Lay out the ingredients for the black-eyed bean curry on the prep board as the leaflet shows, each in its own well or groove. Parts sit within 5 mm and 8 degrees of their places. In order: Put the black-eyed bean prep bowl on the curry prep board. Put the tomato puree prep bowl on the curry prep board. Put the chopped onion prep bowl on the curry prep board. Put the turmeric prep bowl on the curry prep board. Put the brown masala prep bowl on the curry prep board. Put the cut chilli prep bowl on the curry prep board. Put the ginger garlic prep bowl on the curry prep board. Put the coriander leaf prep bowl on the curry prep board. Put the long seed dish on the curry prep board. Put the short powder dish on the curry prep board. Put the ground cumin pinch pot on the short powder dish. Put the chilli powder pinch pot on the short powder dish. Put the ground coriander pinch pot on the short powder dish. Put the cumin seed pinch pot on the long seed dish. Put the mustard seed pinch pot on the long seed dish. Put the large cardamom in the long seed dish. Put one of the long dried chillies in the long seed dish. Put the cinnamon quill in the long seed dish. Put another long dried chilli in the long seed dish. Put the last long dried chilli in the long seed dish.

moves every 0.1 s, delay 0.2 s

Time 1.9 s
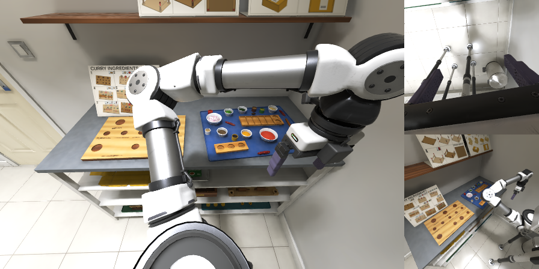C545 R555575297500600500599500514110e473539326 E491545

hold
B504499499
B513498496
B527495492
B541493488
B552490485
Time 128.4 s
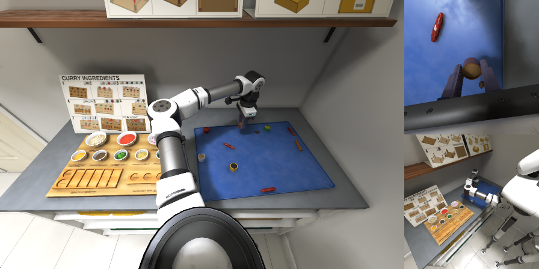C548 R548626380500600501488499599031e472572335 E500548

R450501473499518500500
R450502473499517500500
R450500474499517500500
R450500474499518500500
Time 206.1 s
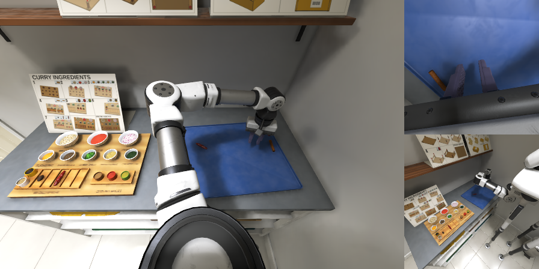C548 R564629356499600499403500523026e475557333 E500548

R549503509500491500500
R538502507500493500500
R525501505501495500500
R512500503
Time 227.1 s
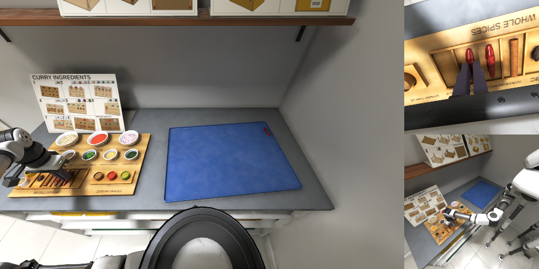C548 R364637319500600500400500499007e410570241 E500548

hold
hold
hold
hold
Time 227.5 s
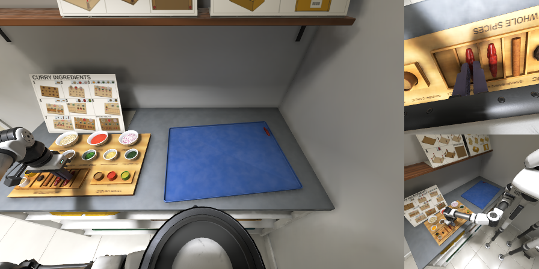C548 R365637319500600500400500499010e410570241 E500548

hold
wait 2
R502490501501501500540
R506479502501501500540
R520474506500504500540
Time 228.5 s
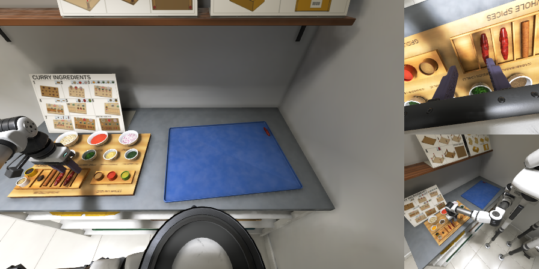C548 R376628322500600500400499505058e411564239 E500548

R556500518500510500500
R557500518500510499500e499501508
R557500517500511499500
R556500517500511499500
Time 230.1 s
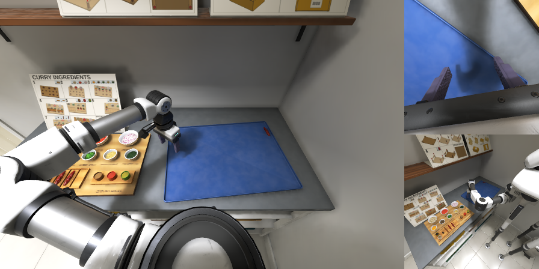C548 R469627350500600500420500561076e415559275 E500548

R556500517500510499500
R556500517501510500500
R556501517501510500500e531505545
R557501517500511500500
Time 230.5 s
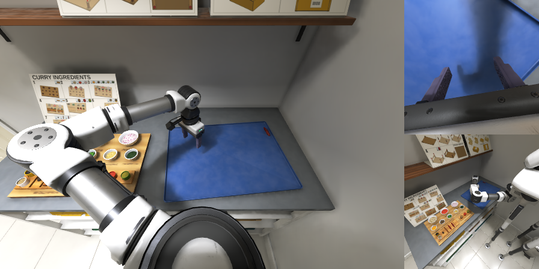C548 R493627356500600499430500572076e424559294 E500548

R557501517500511499500
R556501517500510499500
R556502517500510500500
R556502517500510500500
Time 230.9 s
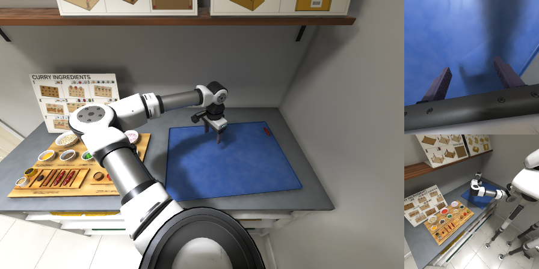C548 R517627363500600500443500582076e439560313 E500548

R556502517501510500500
R556502516501510500500
R556502516501511500500
R556503517500511499500
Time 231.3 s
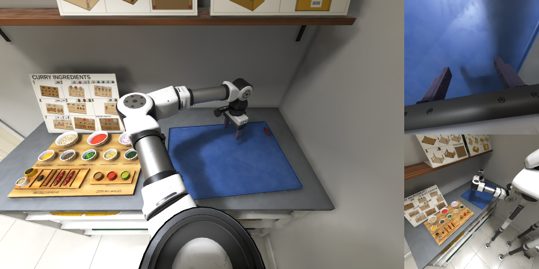C548 R540628370499600500455500589076e458562327 E500548

R556503517500510499500
R556503517500510500500
R556503516501510500500
R554503516501510500500
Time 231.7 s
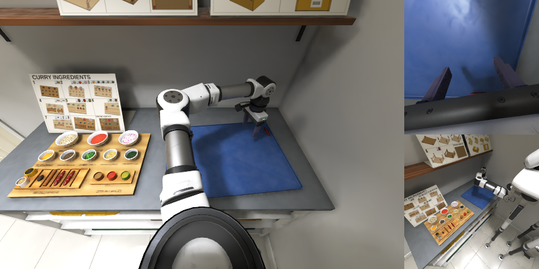C548 R563629377500600499469501595076e480565336 E500548

R549503515501509499500
R538503512500507499500
R526502509501505500500
R513501505501503500500
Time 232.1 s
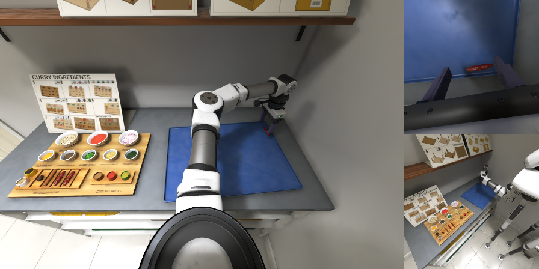C548 R585630383500600499482501598076e504568339 E500548

hold
hold
hold
R500507503500498500500
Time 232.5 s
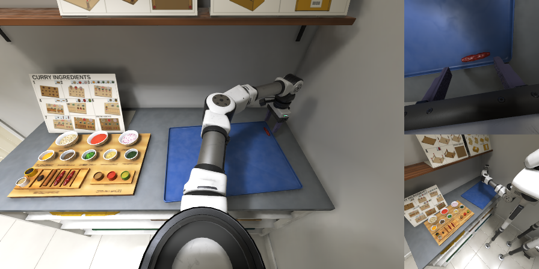C548 R590631385500600500486500599076e513569338 E500548

R500515506500497500500
R500523505
R500525504501498500500
R500524501
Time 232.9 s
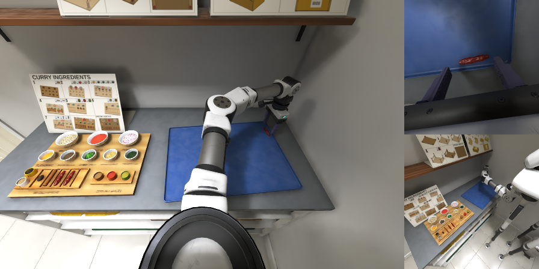C548 R590635386500600500483500599076e514570338 E500548

R500518500
R500510500
hold
hold
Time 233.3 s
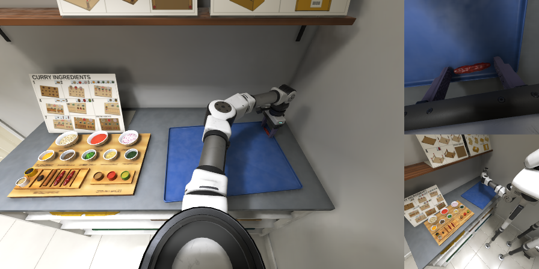C548 R590643387500600500482500598076e514575338 E500548

R500499500500500499486
hold
R500500500
hold
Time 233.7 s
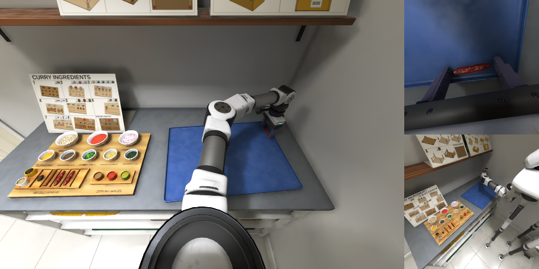C548 R590644387500600501482500598076e514576338 E500548

hold
hold
hold
hold
R500490500
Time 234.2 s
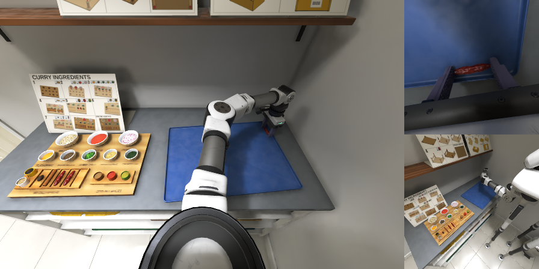C548 R590644387501600500482500598064e514576338 E500548

R499477500
R494463498
R485458495
R468467491500501500500
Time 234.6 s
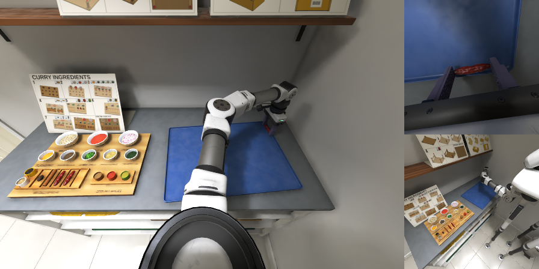C548 R590638387501600501482500598063e513573338 E500548

R454482486
R446494483499501500500
R444499482499501500500
R444500482499501500500
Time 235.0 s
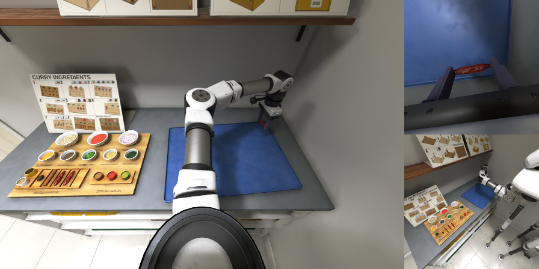C548 R575626382500600501483499599063e499565339 E500548

R444500482499501500500e444498486
R444500482499502500500e445499482
R443501482e447501479
R443501482
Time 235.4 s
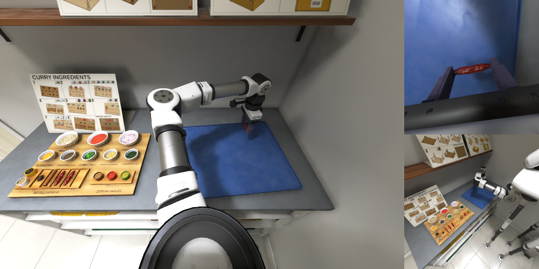C548 R552626375501600501485499599063e474563334 E500548

R443501482499501500500
R444500482
R444500482500502500500
R444500481
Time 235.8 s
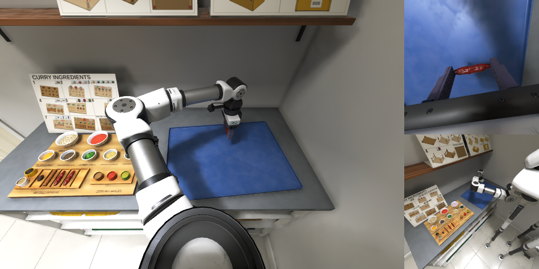C548 R529626368501600501487499599063e452563324 E500548

R444500482
R444500482499501501500
R444501482
R444500482499502500500
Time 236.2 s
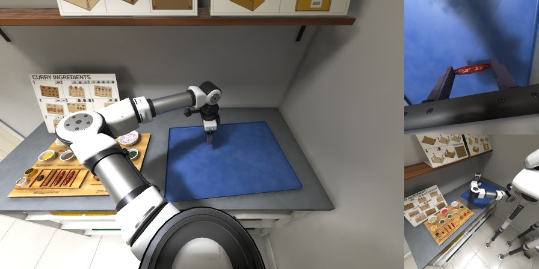C548 R506626360501600501488499599063e434562308 E500548

R444500482
R444500481
R444500481500501500500
R444500482
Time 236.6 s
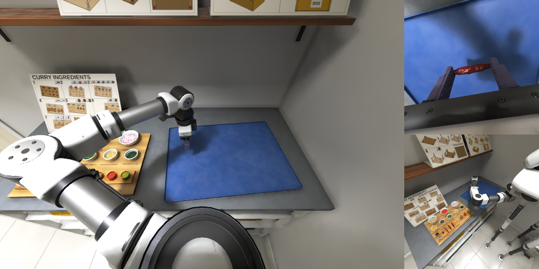C548 R482626353501600501490500600063e421562289 E500548

R444501482500501501500e486506454
R444501482499501501500
R444501482
R444501481500501500500
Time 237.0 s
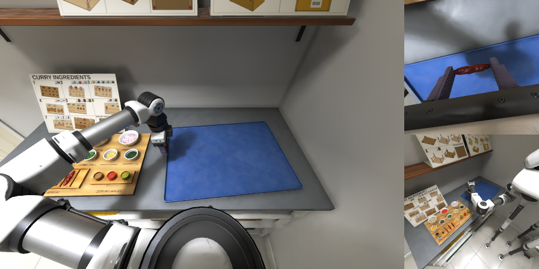C548 R459626345501600501492499600063e413564269 E500548

R444502481500502500500
R444502481
R444502482
R444502482500501500500
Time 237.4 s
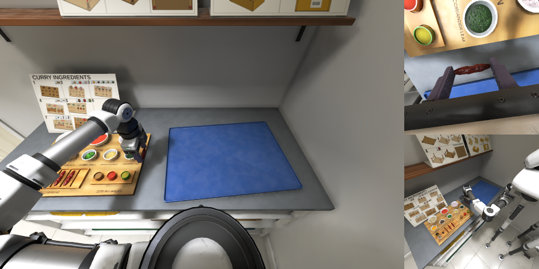C548 R436627338501600501494499600063e411565252 E500548

R444502481
R445503481500501501500
R445503481499501501500
R445504481
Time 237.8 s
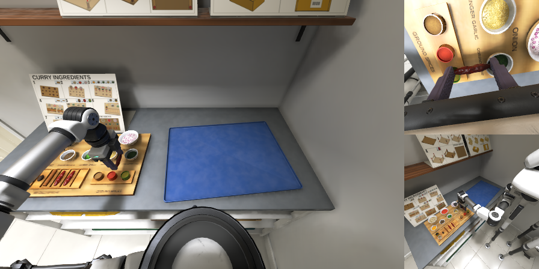C548 R412628331501600501495499600063e411567241 E500548

R445504481500501500500
R447503482500502500500
R451502484
R462502488
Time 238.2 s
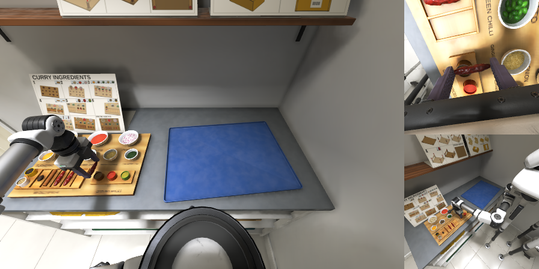C548 R389629323501600500497500600063e411568236 E500548

R474502492
R486501496
hold
R500500500
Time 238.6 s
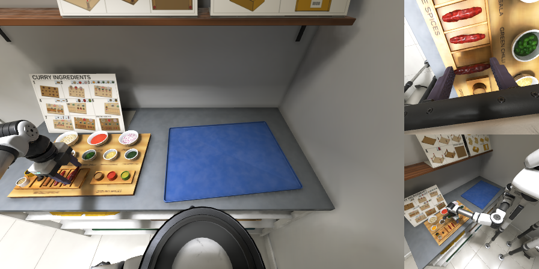C548 R375630319501600500498500600063e411569236 E500548

hold
R500501500
R501508502501501501500
R502516503
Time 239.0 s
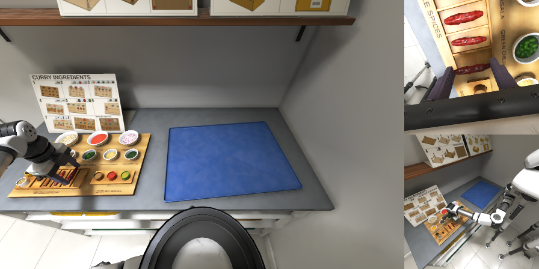C548 R374630319501600500498500600063e411569236 E500548

R502519502
R501516501
R500509500
R500503500
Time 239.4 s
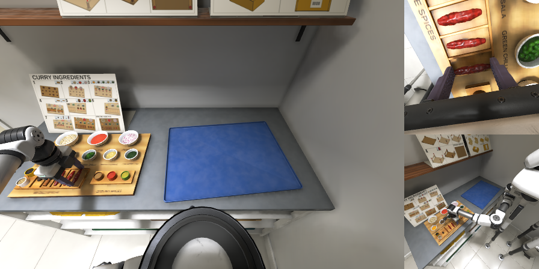C548 R375636319500600501499499600063e411572236 E500548

hold
hold
R500500500500500500510
hold
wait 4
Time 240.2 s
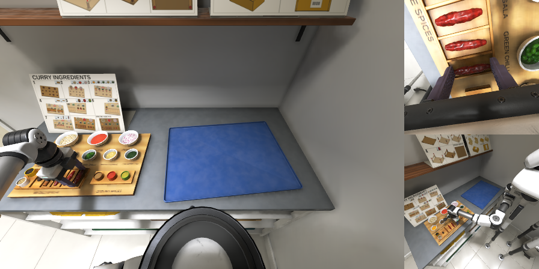C548 R375637319500600501499499600063e411573236 E500548

hold
hold
R500491500500500500536
R500480500
R500467500e501488499
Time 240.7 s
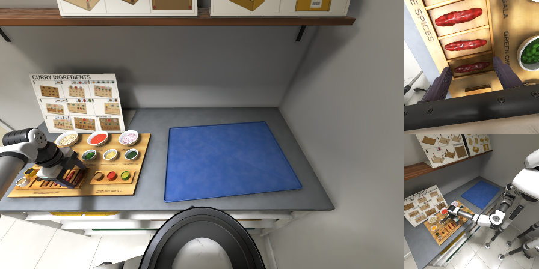C548 R375637319500600501499499600080e411573236 E500548

R500460500
R500457500
R501456500
R510456501
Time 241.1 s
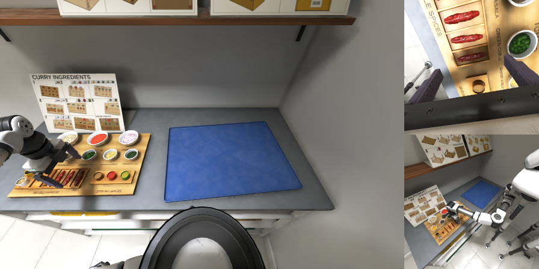C548 R375623319500600501499499600109e411568236 E500548

R522460501
R537474501
R548488501
R554497501
